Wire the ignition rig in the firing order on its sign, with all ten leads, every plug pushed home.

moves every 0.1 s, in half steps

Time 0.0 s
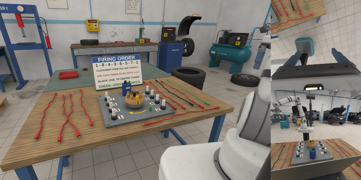C524 R645536397500600501599500512110e590444330

hold
B500500503
B500500512
B500500527
R498500500 B500500544
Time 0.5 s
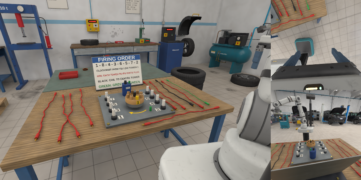C524 R643536399500600501599500514110e590444331

B500500559
R498500502 B500500573
B500501586
R498500500 B500501596
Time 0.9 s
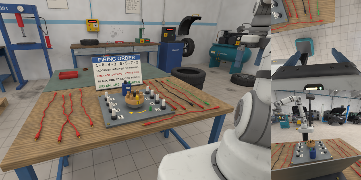C524 R627536408500600501596500529110e585444332

B500501604
B500502610
R498500500500498500500 B501502613
B500502613
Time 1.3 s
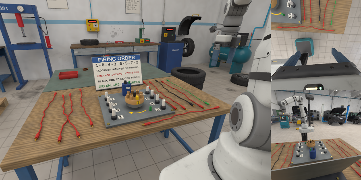C524 R601536416500600500587500550110e578444333

B500503609
B501505600
B500504588
R502500502 B499503577
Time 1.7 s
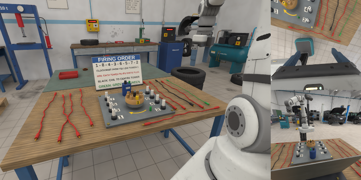C524 R577536420500600500575500566110e571444333

B499506561
R498500500500502500500 B499506543
B499506529
R508500499 B506507520
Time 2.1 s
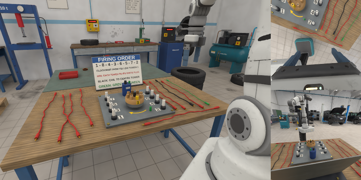C524 R568536419500600500570500572110e568444332

B516507516
R496500503 B527506510
B536504503
B543504501
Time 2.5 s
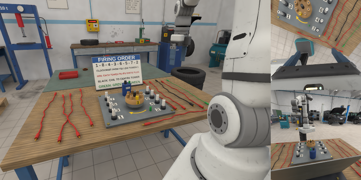C524 R552536426500600500566500576110e558444338

B547503502
B548503504
B546502505
B541502506
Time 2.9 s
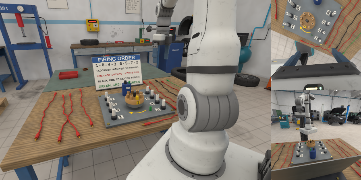C524 R533536438500600500563500578110e543444350

R500500498 B534502504
B526503501
B515503497
hold
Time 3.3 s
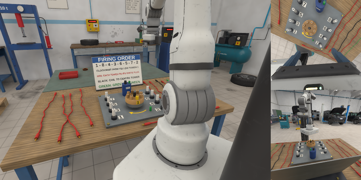C524 R524536443500600500562500579110e534444356

hold
hold
hold
R501506496496506501460 B500500500
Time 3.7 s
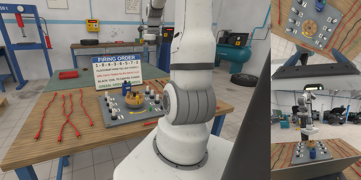C524 R525536443500600500562500578110e534444356

R504514489494512501460
R504524485490518502460
R501530484486524502460
R503536479484528503460
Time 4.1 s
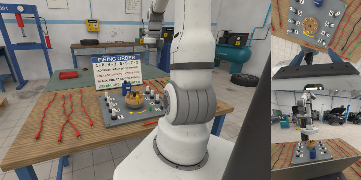C524 R526542439498600492573507568080e534445359

R506538475482532503460
R504540475482534503460
R504540477482532503465
R502540475482532503500
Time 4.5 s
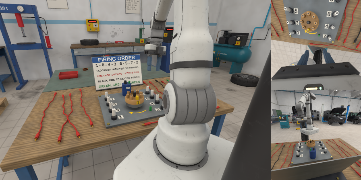C524 R526550434492598480587517547044e534447365

R502540475482534503500
R502540475483534505500
R502538475483532505500
R502538475482532503500
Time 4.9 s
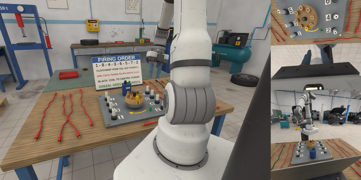C524 R527559429483594471595524522032e536449370

R500538478480532503500
R500538478480532503500
R500538478482534503500
R500538476482534503500
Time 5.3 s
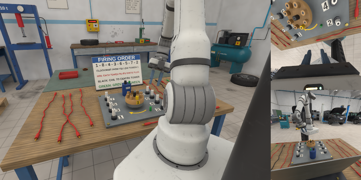C524 R527567424472589463596528494032e538452377

R500536478482532503500
R499536480482532503500
R498538478480532503500
R498538476480532501500
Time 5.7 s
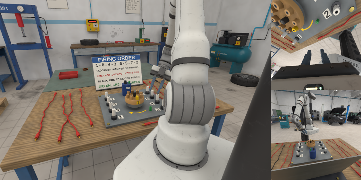C524 R526575419461582459591527468032e542455383

R498536478480532501500
R498536478482532503500
R501536480482532503500
R501536480482532503500
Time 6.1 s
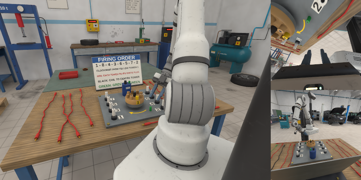C524 R526583415449576459580522444032e546460390

R499534482482532501500
R499532482480532501500
R501534482480534503500
R501534482482534503500
